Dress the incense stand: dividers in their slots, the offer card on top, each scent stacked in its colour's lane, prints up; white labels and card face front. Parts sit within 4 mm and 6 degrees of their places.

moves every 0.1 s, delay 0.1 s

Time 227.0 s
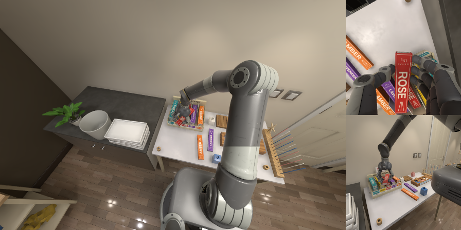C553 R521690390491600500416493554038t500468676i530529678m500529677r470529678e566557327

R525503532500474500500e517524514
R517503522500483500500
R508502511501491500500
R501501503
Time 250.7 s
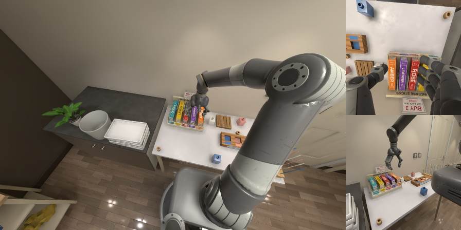C553 R544662382500600500402500520079t500447676i530550678m500550678r470550678e573539304

hold
hold
hold
hold
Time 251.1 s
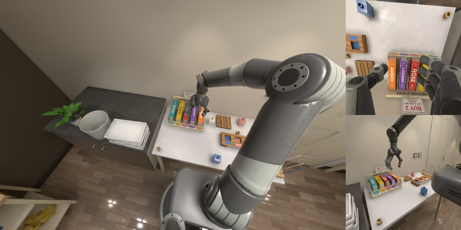C553 R544662382500600500402500520079t500447676i530550678m500550678r470550678e573539304

done
